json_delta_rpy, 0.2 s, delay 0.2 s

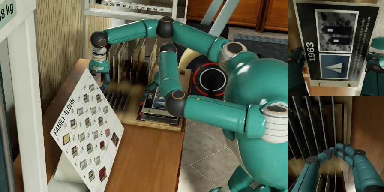R 618 -360 45, 0 0 -100, 96 -29 0, 0, tips 0 -8 146, 12 8 147, -12 8 147. L 356 -234 55, 0 -4 -100, -96 29 -1, 126, tips 0 82 141, 12 -83 141, -12 -82 141. Base. Camera 691 1389 1104, -13 -84 -53, -99 12 5

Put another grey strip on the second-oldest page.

{"right": {"thumb": {"thumb_x": 0.0, "thumb_y": 2.6, "thumb_z": -1.9}, "index": {"index_x": 0.0, "index_y": -2.6, "index_z": -1.6}, "middle": {"middle_x": 0.0, "middle_y": -2.6, "middle_z": -1.6}}, "left": {"position": {"x": 0.0, "y": 0.0, "z": -0.8}}}
